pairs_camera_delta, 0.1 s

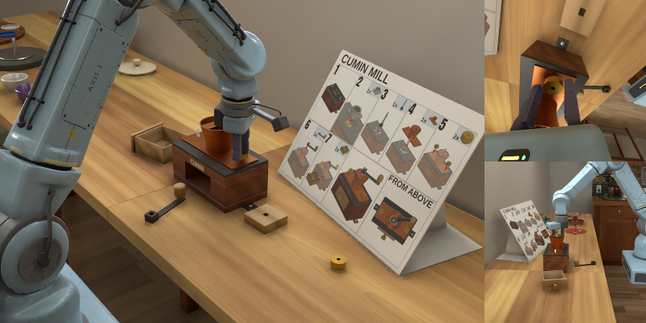R -9 -16 1248, -1 89 46, -32 43 -84, 37. Base. Camera 672, 1 -89 -45

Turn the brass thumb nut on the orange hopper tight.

position x=+5 y=+0 z=-1 rotation rx=+0.1 ry=-14.3 rz=-7.3 | base forward=+0 left=+0 turn_left=+0.0
